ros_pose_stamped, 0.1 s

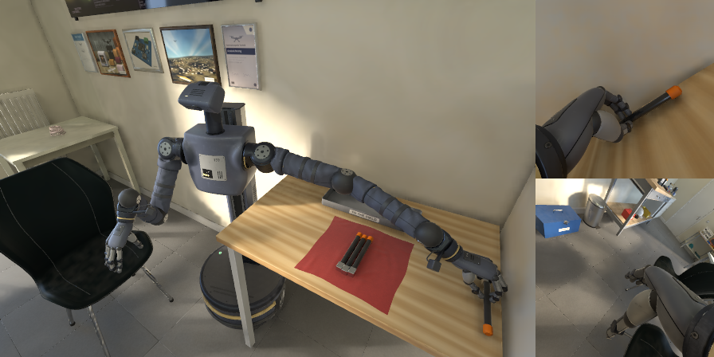R 500 -184 -7, 0 0 -100, 100 0 0, 96, tips 15 -12 123, 21 106 124, 4 106 125, -13 107 122, -28 104 102. L 370 965 27, 11 39 -91, -25 -88 -41, 8, tips 16 -38 123, 24 -61 125, 6 -61 124, -10 -41 56, -22 -41 51. Base. Camera 996 564 734, -80 -29 -52, -31 95 -6
right_pose: {position: {x: 0.5001, y: -0.1841, z: -0.0066}, orientation: {x: -0.707, y: -0.707, z: -0.002, w: 0.001}}
right_gripper: {position: 0.0960}
right_thumb: {thumb_x: 0.0150, thumb_y: -0.0121, thumb_z: 0.1231}
right_index: {index_x: 0.0211, index_y: 0.1057, index_z: 0.1242}
right_middle: {middle_x: 0.0040, middle_y: 0.1064, middle_z: 0.1253}
right_ring: {ring_x: -0.0125, ring_y: 0.1068, ring_z: 0.1216}
right_little: {little_x: -0.0281, little_y: 0.1044, little_z: 0.1022}
left_pose: {position: {x: 0.3703, y: 0.9653, z: 0.0268}, orientation: {x: -0.969, y: 0.134, z: -0.030, w: 0.206}}
left_gripper: {position: 0.0081}
left_thumb: {thumb_x: 0.0157, thumb_y: -0.0376, thumb_z: 0.1227}
left_index: {index_x: 0.0238, index_y: -0.0607, index_z: 0.1247}
left_middle: {middle_x: 0.0059, middle_y: -0.0606, middle_z: 0.1244}
left_ring: {ring_x: -0.0099, ring_y: -0.0413, ring_z: 0.0565}
left_little: {little_x: -0.0217, little_y: -0.0409, little_z: 0.0513}
base: {forward: 0.0000, left: 0.0000, turn_left: 0.000}

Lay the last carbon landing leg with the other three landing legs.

right_pose: {position: {x: 0.4998, y: -0.1844, z: -0.0064}, orientation: {x: -0.707, y: -0.707, z: -0.002, w: 0.001}}
right_thumb: {thumb_x: 0.0149, thumb_y: -0.0120, thumb_z: 0.1231}
right_index: {index_x: 0.0211, index_y: 0.1056, index_z: 0.1243}
right_middle: {middle_x: 0.0039, middle_y: 0.1063, middle_z: 0.1253}
right_ring: {ring_x: -0.0126, ring_y: 0.1067, ring_z: 0.1216}
right_little: {little_x: -0.0282, little_y: 0.1043, little_z: 0.1022}
left_pose: {position: {x: 0.3671, y: 0.9561, z: 0.0399}, orientation: {x: -0.969, y: 0.134, z: -0.030, w: 0.206}}
left_gripper: {position: 0.0000}
left_thumb: {thumb_x: 0.0157, thumb_y: -0.0415, thumb_z: 0.1218}
left_index: {index_x: 0.0228, index_y: -0.0587, index_z: 0.1242}
left_middle: {middle_x: 0.0059, middle_y: -0.0576, middle_z: 0.1239}
left_ring: {ring_x: -0.0099, ring_y: -0.0420, ring_z: 0.0574}
left_little: {little_x: -0.0212, little_y: -0.0415, little_z: 0.0524}
base: {forward: 0.0000, left: 0.0000, turn_left: -0.001}
